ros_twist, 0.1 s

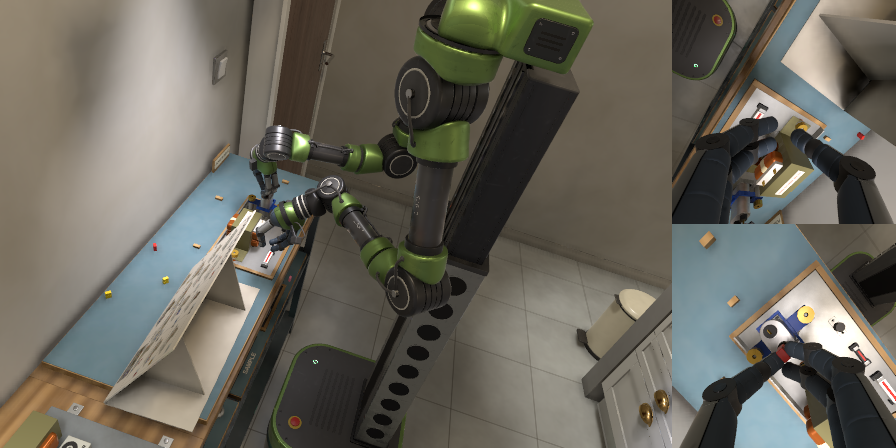R 456 -136 133, -9 -17 -98, -83 56 -2, 0, tips 0 -8 146, 12 9 146, -12 4 145. L 360 98 142, 34 0 -94, 80 53 29, 13, tips 0 15 146, 12 -15 147, -12 -14 147. Base. Camera 132 1035 1021, 6 -78 -62, -95 -24 21

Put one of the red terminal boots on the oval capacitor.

right_twist: {linear: {x: -0.002, y: -0.001, z: 0.025}, angular: {x: 0.00, y: 0.00, z: 0.00}}
right_gripper: {position: 0.000}
right_thumb: {thumb_x: 0.000, thumb_y: 0.000, thumb_z: 0.000}
right_index: {index_x: 0.000, index_y: 0.000, index_z: 0.000}
right_middle: {middle_x: 0.000, middle_y: 0.000, middle_z: 0.000}
left_twist: {linear: {x: 0.000, y: 0.000, z: 0.000}, angular: {x: 0.00, y: 0.00, z: 0.00}}
left_gripper: {position: 0.013}
left_thumb: {thumb_x: 0.000, thumb_y: 0.000, thumb_z: 0.000}
left_index: {index_x: 0.000, index_y: 0.000, index_z: 0.000}
left_middle: {middle_x: 0.000, middle_y: 0.000, middle_z: 0.000}
cmd_vel: {linear: {x: 0.000, y: 0.000}, angular: {z: 0.00}}
